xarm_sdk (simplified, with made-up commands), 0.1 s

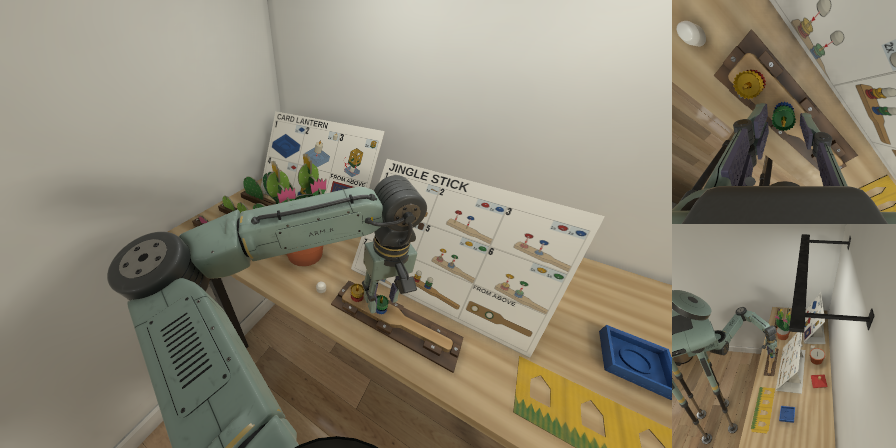R 596 -98 63, 0 0 -100, 26 -97 0, 42. Base. Camera 242 0 546, 78 0 -62, 0 -100 0
arm.set_servo_cartesian([595.8, -98.4, 62.8, 179.8, -0.1, 15.0])
arm.set_gripper_position(295)
base.move(0.0, 0.0, 0.0)

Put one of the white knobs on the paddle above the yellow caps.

arm.set_servo_cartesian([595.8, -98.4, 71.8, 179.8, -0.1, 18.5])
base.move(0.1, -0.1, 0.0)
